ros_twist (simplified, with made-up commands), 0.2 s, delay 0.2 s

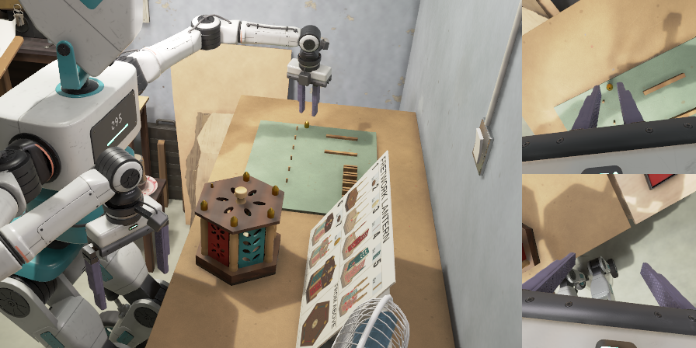R 319 -299 148, 0 0 -100, -50 -87 0, 128. L 469 640 72, 3 18 -98, 98 -19 0, 32. Base. Camera 735 -1008 948, -20 80 -56, 96 27 4

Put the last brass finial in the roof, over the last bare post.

right_twist: {linear: {x: 0.000, y: 0.000, z: 0.000}, angular: {x: 0.00, y: 0.00, z: 0.00}}
right_gripper: {position: 0.128}
left_twist: {linear: {x: -0.001, y: -0.009, z: -0.025}, angular: {x: -0.04, y: 0.00, z: 0.00}}
left_gripper: {position: 0.032}
cmd_vel: {linear: {x: 0.000, y: 0.000}, angular: {z: 0.00}}
